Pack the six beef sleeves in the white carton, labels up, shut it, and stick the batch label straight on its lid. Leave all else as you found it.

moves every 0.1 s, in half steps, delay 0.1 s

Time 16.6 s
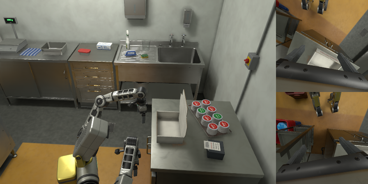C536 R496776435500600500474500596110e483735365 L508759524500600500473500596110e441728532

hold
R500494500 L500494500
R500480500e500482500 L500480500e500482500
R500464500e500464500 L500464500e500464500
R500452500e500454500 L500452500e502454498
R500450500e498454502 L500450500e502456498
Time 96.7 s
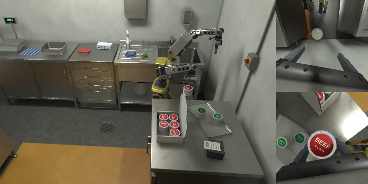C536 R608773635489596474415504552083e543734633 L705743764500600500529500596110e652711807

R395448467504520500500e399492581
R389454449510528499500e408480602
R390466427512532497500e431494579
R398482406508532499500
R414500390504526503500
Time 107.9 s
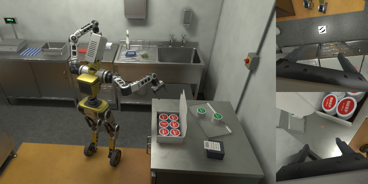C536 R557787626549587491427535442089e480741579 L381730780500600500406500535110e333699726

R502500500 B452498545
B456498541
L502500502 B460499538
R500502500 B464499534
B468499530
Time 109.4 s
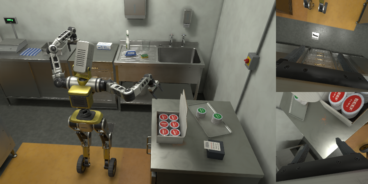C536 R550787624550587502442535426089e483741559 L344731735500600500401500512110e311699674

R501500492 L503496494 B455502451
B447503441
B441504433
L500500498 B436504428
R498498498 L500500500 B433504425
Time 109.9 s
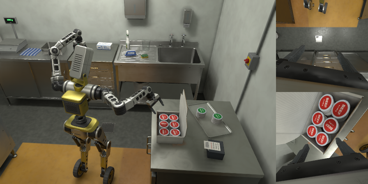C536 R543787563549587492428535440089e462741510 L364730714500600500405500532110e320699660

B433505424
B434505425
B438505428
B443504434
B450503443
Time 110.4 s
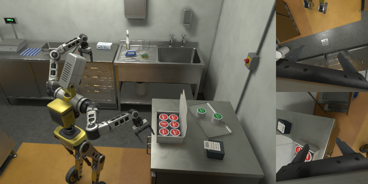C536 R514787487545587479415535462089e422741459 L383730681500600500418500557110e326699642

B458502453
L498502502 B468501464
R502500504 B479500476
B491500488
R505502505 L501502506
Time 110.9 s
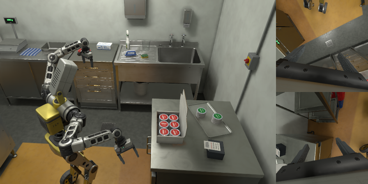C536 R491787452542587473410536474089e401741441 L388730662500600500427500568110e327699634

L501502506
hold
hold
hold
hold
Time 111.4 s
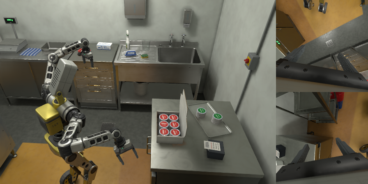C536 R492787453542587472410535474089e402741441 L389730663500600500427500568110e327699634

hold
B503500496
B511500489
B520500479
B529499470
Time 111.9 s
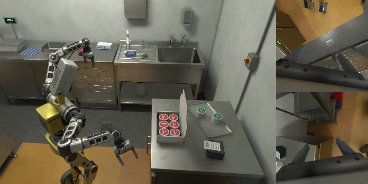C536 R491787451541587471409535477089e401741442 L395730665500600500429500570110e333699638

L504502501 B537499461
R500502498 B544498452
B551497444
B557497438
R502500500 L504500500 B562496434
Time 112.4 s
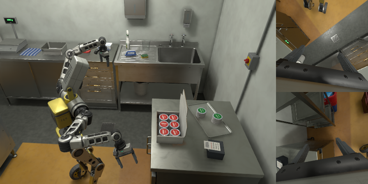C536 R490787443535587464407535494089e400741451 L435730670500600500443500582110e369699656

B566496429
B569495426
R500502498 B571495424
B571495423
B570495424
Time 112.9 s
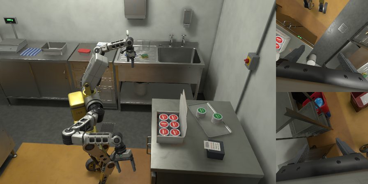C536 R487787431524587456409535520089e402741464 L496730666500600500468500595110e428699669

B569495426
B566496429
B562496433
R500500500 B557496438
B551497445
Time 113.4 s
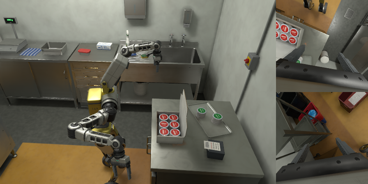C536 R480787422512587451417535542089e406741475 L549730646500600500493500600110e484699667

B544498452
B536499460
R500500500 B528499469
R500500500 B520500479
L496500502 B511500488
